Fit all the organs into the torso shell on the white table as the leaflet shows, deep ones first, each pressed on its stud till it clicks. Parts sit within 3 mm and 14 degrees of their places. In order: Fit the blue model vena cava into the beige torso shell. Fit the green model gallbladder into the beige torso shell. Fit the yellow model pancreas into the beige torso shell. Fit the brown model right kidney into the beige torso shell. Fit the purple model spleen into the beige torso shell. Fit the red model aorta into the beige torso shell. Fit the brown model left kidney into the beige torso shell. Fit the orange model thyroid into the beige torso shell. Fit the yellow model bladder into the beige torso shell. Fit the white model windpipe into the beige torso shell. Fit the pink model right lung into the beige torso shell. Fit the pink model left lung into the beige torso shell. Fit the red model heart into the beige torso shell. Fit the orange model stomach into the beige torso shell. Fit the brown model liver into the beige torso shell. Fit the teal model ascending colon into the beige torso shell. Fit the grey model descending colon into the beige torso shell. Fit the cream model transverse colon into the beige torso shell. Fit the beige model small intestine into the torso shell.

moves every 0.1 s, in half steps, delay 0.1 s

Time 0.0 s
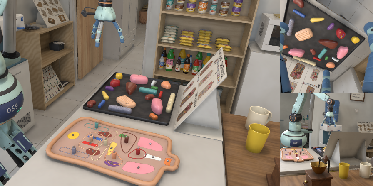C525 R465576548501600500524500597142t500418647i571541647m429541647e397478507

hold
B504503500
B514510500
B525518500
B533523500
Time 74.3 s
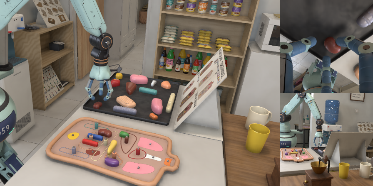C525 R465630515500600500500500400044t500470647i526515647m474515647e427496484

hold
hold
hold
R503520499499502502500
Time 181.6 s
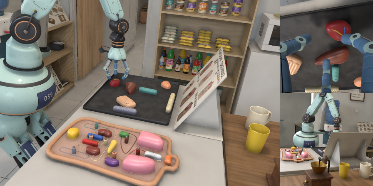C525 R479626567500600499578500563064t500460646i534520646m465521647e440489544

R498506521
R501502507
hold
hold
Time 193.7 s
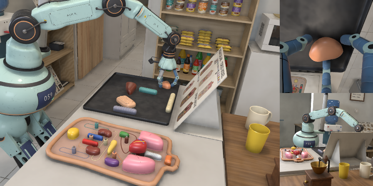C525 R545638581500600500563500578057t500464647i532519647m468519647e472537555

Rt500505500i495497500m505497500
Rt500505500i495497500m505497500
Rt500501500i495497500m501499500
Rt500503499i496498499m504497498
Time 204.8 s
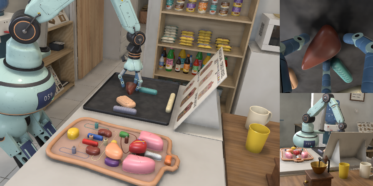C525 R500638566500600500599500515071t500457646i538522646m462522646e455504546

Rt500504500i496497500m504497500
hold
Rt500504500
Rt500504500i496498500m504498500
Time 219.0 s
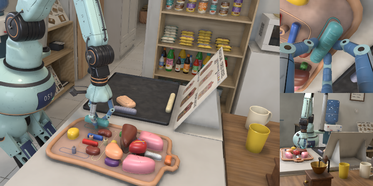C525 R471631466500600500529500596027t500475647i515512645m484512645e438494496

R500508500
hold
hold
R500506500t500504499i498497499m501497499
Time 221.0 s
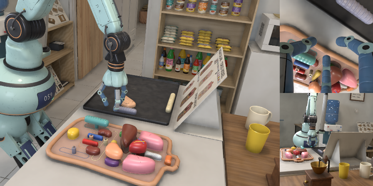C525 R485623485500600500593500463042t500471647i525515647m475515647e439490507

R526506533500588500500
R526506533500588500500
R526508532498588499500
R526510532498588499500
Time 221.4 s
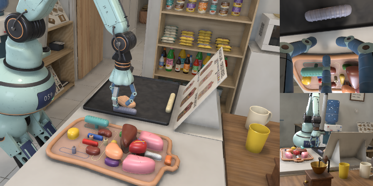C525 R490624491500600500557500418042t500471647i525515647m475515647e442492509

R524510532500586500500
R523512530500580500500
R522512527500570500500
R515508519501552498500
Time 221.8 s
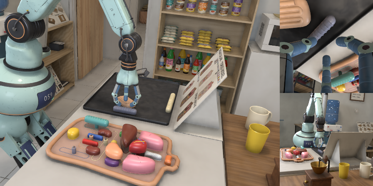C525 R496627498499600500492500400042t500471647i525515647m475515647e447495513

R510504512501534498500
R504502505500516500500
hold
hold
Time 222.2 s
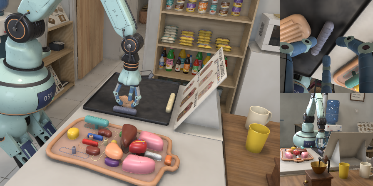C525 R497627500500600500476500403042t500471647i525515647m475515647e447495513

hold
R511518501500496500500
R522536500500494500500
R518542500
R506540501
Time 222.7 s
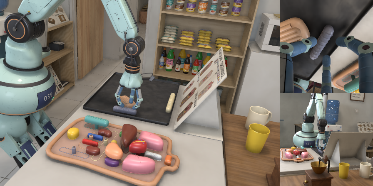C525 R500631500500600500478500402042t500471647i525515647m475515647e451499513

R499530502
R498518499
R500508500
hold
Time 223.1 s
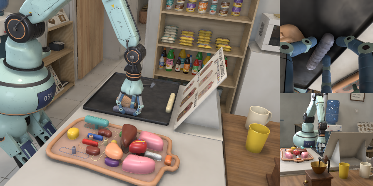C525 R500638500500600500479500402042t500471647i525515647m475515647e455503512

hold
Rt500505500i496497500m505497500
hold
Rt500505500i496497500m505497500
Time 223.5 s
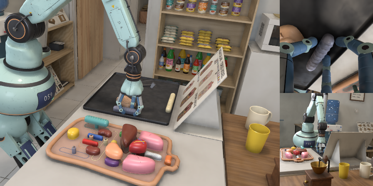C525 R501638500500600500479500402035t500474647i523513647m478513647e455503512

Rt500505500i496498500m505497500
Rt500505500i496498500m505497500
Rt500500499i495498500m501499500
Rt500504498i496497498m504497497
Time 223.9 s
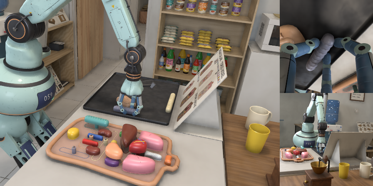C525 R501638500500600500479500402029t500477647i520512647m481512648e455503512

Rt500507497i493495496m508494495
Ri495496497m506495497
Rt500506498i497496498m502497499
Ri498496499
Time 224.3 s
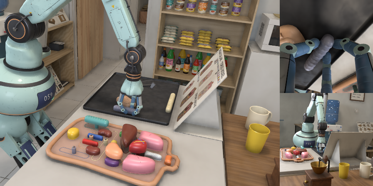C525 R501638500500600500479500402025t500477647i517512646m485510645e455503512

Ri498495499
hold
R500498500
R500486500
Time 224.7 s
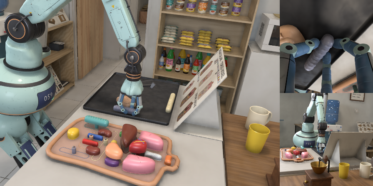C525 R501638500500600500479500402026t500477647i518511646m484510646e455503512

R497470496t500507498i498494498m500497500
R492452485
R483440467
R472438441
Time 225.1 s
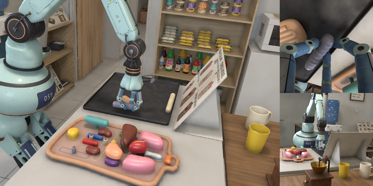C525 R499630498500600500479500402026t500477647i518511646m484510646e451499512

R462444417
R453464399500502500500
R447488389t500508497i497494498m501496499
R445500388i496493497m501495498
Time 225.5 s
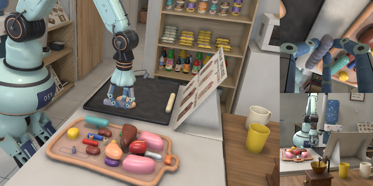C525 R489621475501600500478501402026t500477647i518511646m484510646e440492503

R446502387m502495498
R446502387499502502500
R445502384m501496499
R446502387
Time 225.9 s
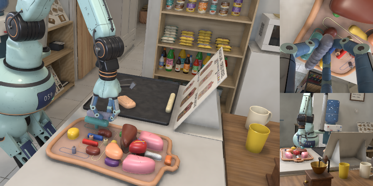C525 R478621453500600501477501403025t500476647i518510646m484510646e437493495

R447506389498502499500
R450512396
R454516409
R467514433
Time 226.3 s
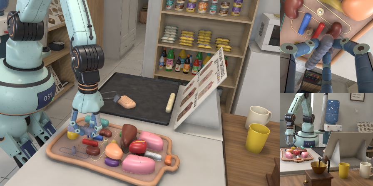C525 R466623430501600501476501403025t500476647i518510646m484510646e433498482

R481508459
R492504480
hold
hold
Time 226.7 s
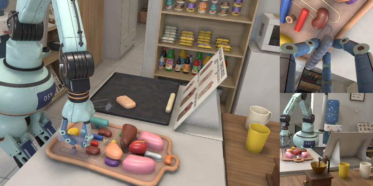C525 R462624422500600500476500403025t500476647i518510646m484510646e431501476

hold
R502508501500506500500
R502516501500510500500
R502518501500508500500t500509496i497494498m500495499
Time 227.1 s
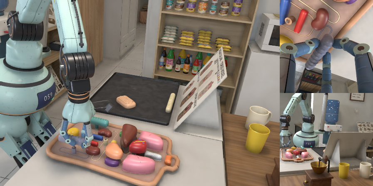C525 R463626422500600500473500404025t500476647i518510646m484510646e431502476

R502516501
R500516500
R500516500
R500512500
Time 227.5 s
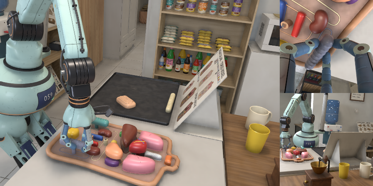C525 R463629422500600500471500404025t500476647i518510646m484509646e433504474

R500508500
R500508500
R500508500
hold
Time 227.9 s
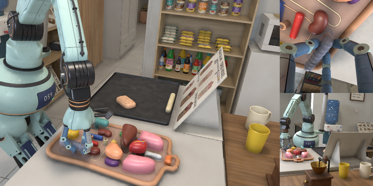C525 R463631422500600500471500404025t500477646i518511646m484509646e433505473

hold
hold
R502504501t500504499i499497499m500498500
R504502502t500499500i500499500m501500500
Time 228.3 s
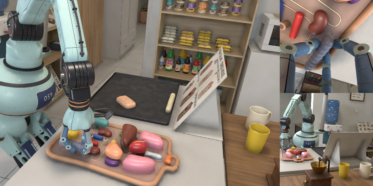C525 R463631422500600500471500404025t500477646i518511646m484510646e433505473

R502488501t500498500i502501500m498501500
R502472501t500496500i504501500m496501500
R509454514500498500500i504501500
R522448532500494500500t500496500i505502500m494503500
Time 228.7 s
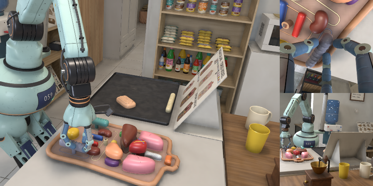C525 R464626423501600500472500404032t500473647i520512646m481511646e432502476

R541466555500490500500t500494500i507504501m491505501
R557490577500486500500i506504501
R571500593502482501500i505503500
R578500603502480501500
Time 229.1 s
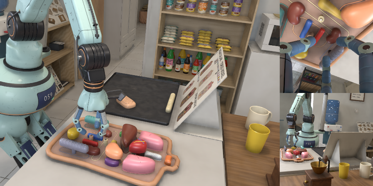C525 R473621436500600500480500402046t500468647i527516647m473515647e434498483

R578500606500480500500
R578498606500480500500i501500500
R580498606500480500500
R581500605501480498500
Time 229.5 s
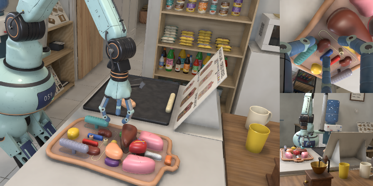C525 R491621459500600499495499400049t500467647i528517646m472516647e441497495

R580502606503480499500
R578500606503480499500
R578500603501480498500
R579500604501480498500
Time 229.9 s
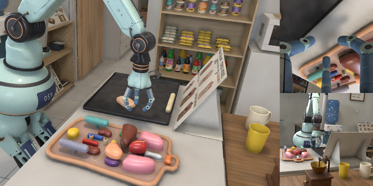C525 R511621486500600499513499401049t500467647i529517646m472516647e451500508

R580500606502480501500
R580502606502482501500
R579506604501482498500
R576510602501480498500
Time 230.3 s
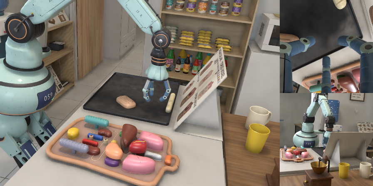C525 R529622509499600499527500404049t500467647i529517646m472516647e460508518

R572518596501482498500
R564526585501484498500
R546526560501488498500
R528520537501492498500
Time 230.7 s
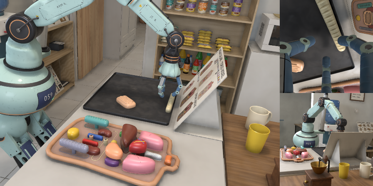C525 R541626526499600499538500407049t500467647i529517646m472516647e467517525

R513510518
hold
hold
hold
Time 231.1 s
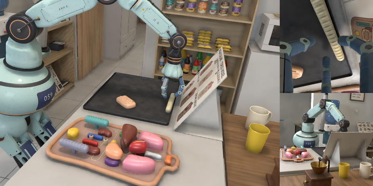C525 R544628530500600500540500408049t500467647i529517646m472516647e469521528

R501514498
R501528498
R502530501
R502522501
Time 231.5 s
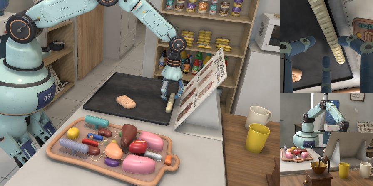C525 R544631530500600500540500408049t500467647i529517646m472516647e470523528

R500516500
R498514499
R497510501
R495504502
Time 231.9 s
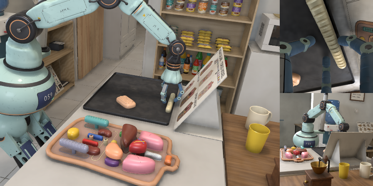C525 R544635530500600500540500408049t500467647i529517646m472516647e471525528

R487502503
R482500504
R478500504
R479500505
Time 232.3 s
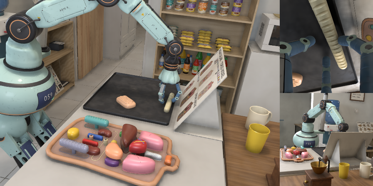C525 R540635530500600500540500408049t500467647i529517646m472516647e470522528

R487500504
hold
R500496500
R500490500
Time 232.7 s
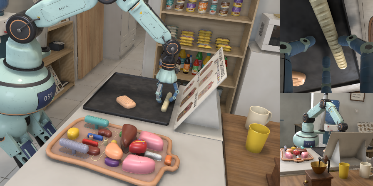C525 R539635531500600500540500408049t500467647i529517646m472516647e469521528

R500482500
R500478500500496500500
R504484500500478500500
R510490498502458501500
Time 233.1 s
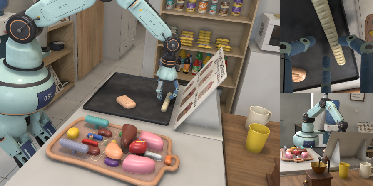C525 R539631531500600500543500410049t500467647i529517646m472516647e468519528

R514492498502444501500
R516490499500434500500
R517490502500430500500
R517490502501430498500
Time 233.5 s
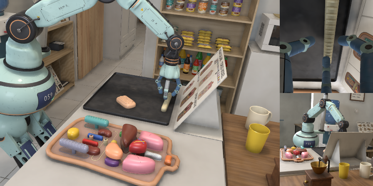C525 R542629531500600500582500443049t500467647i529517646m472516647e469521528

R513492500501438498500
R512494499500450500500
R507496499500472500500
hold
